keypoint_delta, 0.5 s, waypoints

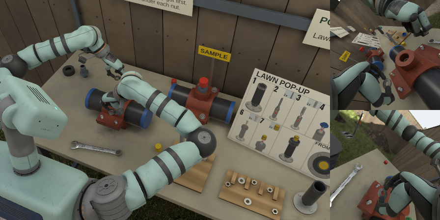R -203 875 710, 0 100 -1, -88 0 47, 11, tips 14 22 91, 15 54 92, 5 38 53. L -199 867 879, 0 100 0, -95 0 31, 11, tips 14 -23 91, 15 -55 92, 5 -38 53. Base. Camera 1018, 0 77 63, 100 1 0

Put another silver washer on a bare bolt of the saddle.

R508530501490501505509501495t500508497i501492497m500500500 L509541501511500497490500504t501492497i500508497m500500500 B500500500
